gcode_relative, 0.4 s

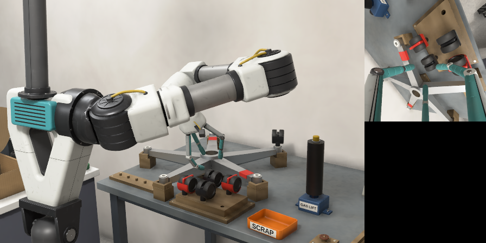R 550 -155 140, 48 -6 -87, -31 92 -24, 63, tips 0 -38 199, 33 19 199, -33 20 200. Base. Camera -833 -950 727, 81 52 -28, 53 -85 -4

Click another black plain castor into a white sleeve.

G91 G1 X0.3 Y0.1 Z-0.2 A0.0 B0.0 C0.0 S63.3
M100 (base) -25.3 3.2 0.0
